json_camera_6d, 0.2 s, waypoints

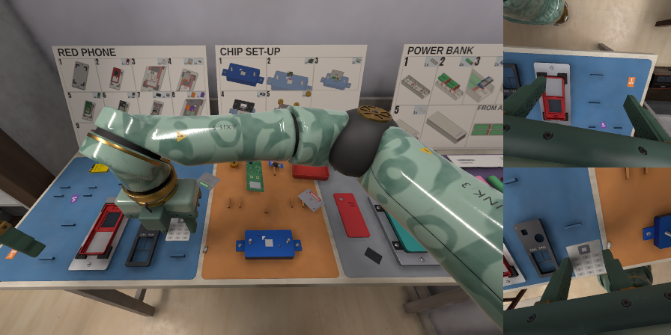R -141 113 391, 0 67 74, 100 -1 0, 43. L -409 123 331, 0 68 74, -99 -12 12, 110. Base. Head 0 48. Camera 448, 0 -67 -74
{"right": {"position": [-0.141, 0.113, 0.391], "rotation": [-0.006, -0.742, 0.670, 1.000, -0.007, 0.002], "gripper": 0.043}, "left": {"position": [-0.409, 0.123, 0.331], "rotation": [-0.170, 0.725, -0.667, -0.985, -0.123, 0.118], "gripper": 0.110}, "base": [0.000, 0.000, 0.000], "head": [0.002, 0.832]}

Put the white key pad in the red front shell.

{"right": {"position": [-0.142, 0.113, 0.390], "rotation": [-0.006, -0.743, 0.670, 1.000, -0.008, 0.001], "gripper": 0.040}, "left": {"position": [-0.410, 0.123, 0.331], "rotation": [-0.170, 0.725, -0.667, -0.985, -0.122, 0.119], "gripper": 0.110}, "base": [0.001, 0.042, 0.000], "head": [0.003, 0.832]}
